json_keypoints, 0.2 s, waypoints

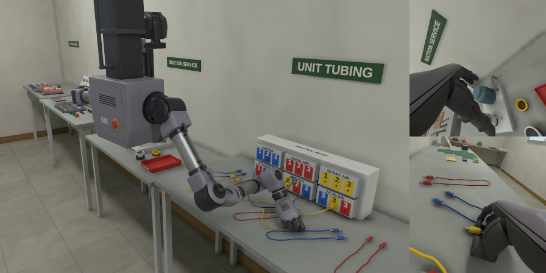R 353 -629 1, 35 -19 -92, -63 -77 -8, 9, tips 16 30 108, 22 64 110, 5 44 74, -11 40 67, -27 37 59. L 469 483 299, 9 34 -94, -98 -12 -14, 96, tips 15 12 123, 26 -105 124, 5 -106 125, -16 -106 122, -40 -102 103. Base. Camera -694 -1105 730, 69 66 -31, 69 -72 1
{"right": {"points": [310.7, -605.6, 111.1, 361.7, -617.6, 2.2, 343.5, -639.8, -0.1], "thumb": [16.0, 29.8, 108.3], "index": [22.4, 63.6, 109.9], "middle": [5.0, 43.5, 74.3], "ring": [-11.3, 39.7, 66.5], "little": [-27.0, 37.5, 59.4]}, "left": {"points": [458.5, 442.4, 411.2, 412.5, 475.8, 290.6, 526.5, 490.0, 306.9], "thumb": [15.0, 12.0, 123.1], "index": [25.9, -105.4, 124.4], "middle": [5.0, -106.2, 125.3], "ring": [-16.1, -106.3, 121.7], "little": [-39.7, -102.0, 103.2]}, "base": [0.0, 0.0, 0.000]}

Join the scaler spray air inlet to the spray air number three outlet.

{"right": {"points": [311.6, -603.4, 106.4, 362.7, -615.8, -2.5, 344.3, -638.2, -4.7], "thumb": [15.9, 29.9, 108.3], "index": [22.2, 63.5, 109.9], "middle": [5.0, 43.7, 73.5], "ring": [-11.3, 39.7, 66.4], "little": [-27.5, 37.3, 59.5]}, "left": {"points": [458.5, 442.4, 411.2, 412.4, 475.7, 290.6, 526.4, 490.0, 306.8]}}
